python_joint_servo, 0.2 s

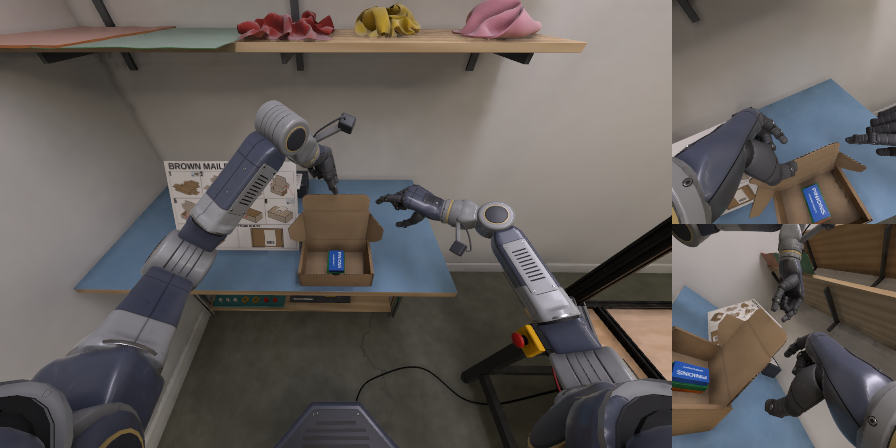R joints 59 53 -67 85 111 -51 -68, 576 -152 1009, 43 52 -74, 32 68 66, 51, tips 15 2 124, 15 92 125, 6 44 74, -10 40 66, -22 39 60. L joints 12 74 -47 81 43 -89 53, 601 1 1089, 0 -34 -94, -100 1 -1, 18, tips 15 -23 124, 15 -70 126, 6 -44 74, -10 -41 66, -21 -39 60. Torso joints 565. Base. Head 0 45. Camera 116 -1 1429, 70 0 -71, 0 -100 0
right.servo_j([1.030, 0.919, -1.161, 1.487, 1.941, -0.896, -1.180])
right.gripper.move(0.051)
right.move_thumb(0.015, 0.002, 0.124)
right.move_index(0.015, 0.092, 0.125)
right.move_middle(0.006, 0.044, 0.074)
right.move_ring(-0.010, 0.040, 0.066)
right.move_little(-0.022, 0.039, 0.060)
left.servo_j([0.209, 1.291, -0.816, 1.408, 0.755, -1.553, 0.921])
left.gripper.move(0.018)
left.move_thumb(0.015, -0.023, 0.124)
left.move_index(0.015, -0.070, 0.126)
left.move_middle(0.006, -0.044, 0.074)
left.move_ring(-0.010, -0.041, 0.066)
left.move_little(-0.021, -0.039, 0.060)
torso.move(0.565)
base.move(0.000, 0.000, 0.000)
head.move(-0.002, 0.786)

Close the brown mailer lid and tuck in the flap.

right.gripper.move(0.040)
right.move_thumb(0.015, 0.009, 0.124)
right.move_index(0.015, 0.084, 0.125)
right.move_middle(0.006, 0.044, 0.075)
right.move_ring(-0.010, 0.040, 0.067)
right.move_little(-0.021, 0.039, 0.059)
left.servo_j([0.240, 1.210, -0.852, 1.489, 0.687, -1.503, 0.935])
left.move_thumb(0.015, -0.023, 0.125)
left.move_ring(-0.010, -0.041, 0.067)
head.move(-0.004, 0.786)
